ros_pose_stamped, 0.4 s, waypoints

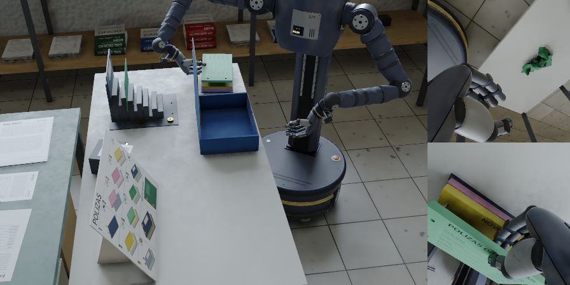R 254 -424 870, -39 92 2, -5 1 -100, 6, tips 14 37 124, 21 58 125, 4 58 125, -12 58 122, -26 57 109. L 389 42 737, 33 -92 -21, 7 -20 98, 24, tips 15 -28 124, 21 -66 125, 4 -66 125, -12 -67 122, -28 -69 109. Base. Camera 2092 494 2046, -71 -34 -62, -42 91 -2
right_pose: {position: {x: 0.2538, y: -0.4238, z: 0.8702}, orientation: {x: -0.688, y: -0.123, z: 0.156, w: 0.698}}
right_gripper: {position: 0.0061}
right_thumb: {thumb_x: 0.0144, thumb_y: 0.0370, thumb_z: 0.1244}
right_index: {index_x: 0.0207, index_y: 0.0581, index_z: 0.1252}
right_middle: {middle_x: 0.0040, middle_y: 0.0581, middle_z: 0.1247}
right_ring: {ring_x: -0.0124, ring_y: 0.0580, ring_z: 0.1218}
right_little: {little_x: -0.0264, little_y: 0.0566, little_z: 0.1087}
left_pose: {position: {x: 0.3891, y: 0.0417, z: 0.7367}, orientation: {x: 0.767, y: 0.132, z: 0.108, w: 0.619}}
left_gripper: {position: 0.0238}
left_thumb: {thumb_x: 0.0153, thumb_y: -0.0276, thumb_z: 0.1239}
left_index: {index_x: 0.0208, index_y: -0.0664, index_z: 0.1251}
left_middle: {middle_x: 0.0039, middle_y: -0.0664, middle_z: 0.1253}
left_ring: {ring_x: -0.0123, ring_y: -0.0666, ring_z: 0.1219}
left_little: {little_x: -0.0279, little_y: -0.0692, little_z: 0.1087}
base: {forward: 0.0000, left: 0.0000, turn_left: 0.000}

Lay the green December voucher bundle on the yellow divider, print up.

right_pose: {position: {x: 0.2541, y: -0.4244, z: 0.8644}, orientation: {x: -0.762, y: -0.145, z: 0.135, w: 0.616}}
right_gripper: {position: 0.0000}
right_thumb: {thumb_x: 0.0122, thumb_y: 0.0573, thumb_z: 0.1165}
right_index: {index_x: 0.0207, index_y: 0.0475, index_z: 0.1209}
right_middle: {middle_x: 0.0048, middle_y: 0.0551, middle_z: 0.1237}
right_ring: {ring_x: -0.0121, ring_y: 0.0559, ring_z: 0.1206}
right_little: {little_x: -0.0274, little_y: 0.0566, little_z: 0.1087}
left_pose: {position: {x: 0.3891, y: 0.0418, z: 0.7369}, orientation: {x: 0.767, y: 0.132, z: 0.108, w: 0.619}}
left_gripper: {position: 0.0240}
left_thumb: {thumb_x: 0.0154, thumb_y: -0.0274, thumb_z: 0.1240}
left_index: {index_x: 0.0207, index_y: -0.0665, index_z: 0.1251}
left_ring: {ring_x: -0.0122, ring_y: -0.0666, ring_z: 0.1218}
left_little: {little_x: -0.0280, little_y: -0.0692, little_z: 0.1087}
base: {forward: 0.0001, left: 0.0000, turn_left: 0.000}
